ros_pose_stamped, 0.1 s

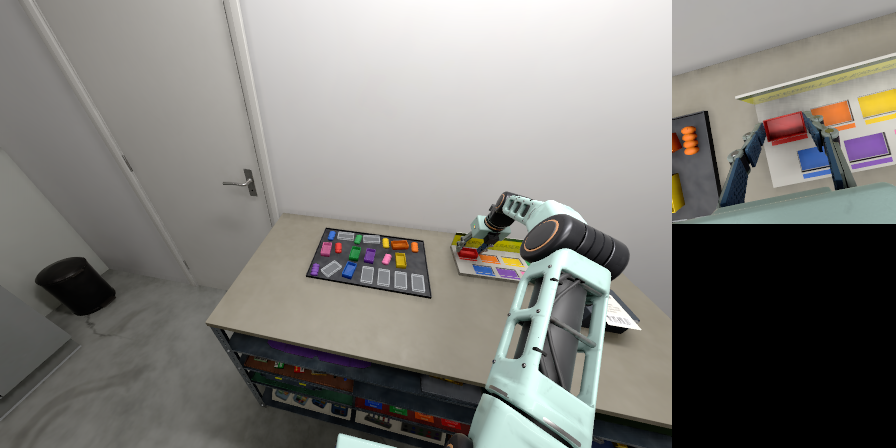R 747 -251 56, 35 1 -94, 0 -100 -1, 66. Base. Camera 6 151 666, 79 15 -60, 18 -98 0
pose: {position: {x: 0.7473, y: -0.2505, z: 0.0557}, orientation: {x: -0.984, y: -0.001, z: -0.177, w: 0.004}}
gripper: {position: 0.0665}
base: {forward: 0.0000, left: 0.0000, turn_left: 0.000}

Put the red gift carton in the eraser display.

pose: {position: {x: 0.7467, y: -0.2506, z: 0.0498}, orientation: {x: -0.984, y: -0.002, z: -0.177, w: 0.004}}
gripper: {position: 0.0661}
base: {forward: 0.0000, left: 0.0001, turn_left: 0.000}
